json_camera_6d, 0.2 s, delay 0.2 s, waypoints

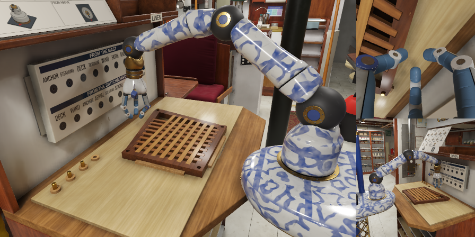R -163 -18 962, -4 89 45, -92 -21 33, 26, tips 0 -21 147, 18 11 147, -18 10 147. Base. Camera 487, -2 -90 -43
{"arm": {"position": [-0.163, -0.018, 0.962], "rotation": [-0.385, 0.402, -0.831, -0.922, -0.209, 0.326], "gripper": 0.026, "thumb": [0.000, -0.021, 0.147], "index": [0.018, 0.011, 0.147], "middle": [-0.018, 0.010, 0.147]}, "base": [0.000, 0.000, 0.000]}

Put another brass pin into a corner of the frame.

{"arm": {"position": [-0.174, -0.007, 0.940], "rotation": [-0.385, 0.399, -0.832, -0.922, -0.208, 0.326], "gripper": 0.026, "thumb": [0.000, -0.021, 0.147], "index": [0.017, 0.010, 0.147], "middle": [-0.018, 0.010, 0.147]}, "base": [0.000, 0.000, 0.000]}
